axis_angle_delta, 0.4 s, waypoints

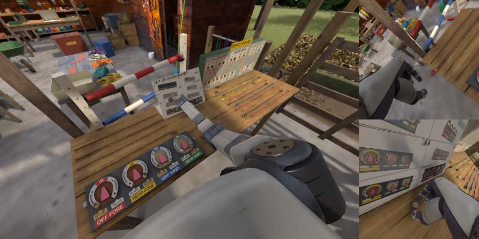R 656 -465 885, 0 0 -100, 51 -86 0, 13, tips 15 27 124, 15 66 125, 6 44 74, -10 40 66, -22 39 59. L 530 399 1197, 0 0 -100, -94 35 0, 10, tips 15 -29 125, 15 -65 125, 7 -43 74, -10 -40 66, -21 -39 59. Base. Camera 115 -43 1573, 55 -37 -75, -55 -83 0

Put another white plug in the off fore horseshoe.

right position: 0.0 0.0 -0.5; rotation: -0.54 -0.36 -0.76 0.1; gripper: 0.1; thumb: 0.0 0.9 0.0; index: 0.0 -0.7 0.0; middle: 0.0 0.0 0.0; ring: 0.0 0.0 -0.1; little: 0.1 0.0 -0.1
left position: 0.0 0.0 0.0; rotation: -0.57 -0.10 -0.82 0.2; gripper: 1.0; thumb: 0.1 0.1 0.0; index: 0.0 0.1 0.0; middle: 0.0 0.0 0.0; ring: 0.0 0.0 0.0; little: 0.0 0.0 -0.1
base: 0.0 0.1 0.0
